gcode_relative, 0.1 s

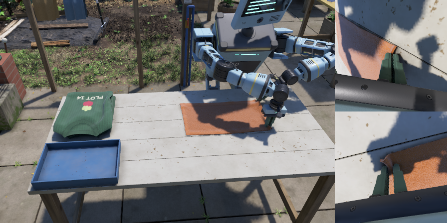R 582 48 815, 0 -8 -100, 2 -100 8, 10. L 364 67 826, 2 -72 -70, -1 70 -72, 3. Base. Camera 1657 -567 1798, -78 5 -63, 7 100 0

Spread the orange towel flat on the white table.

T1 G91 G1 X-0.3 Y-1.0 Z0.0 A0.0 B0.2 C0.0 S7.4
T2 G91 G1 X0.0 Y0.0 Z0.0 A0.0 B0.0 C0.0 S0.5
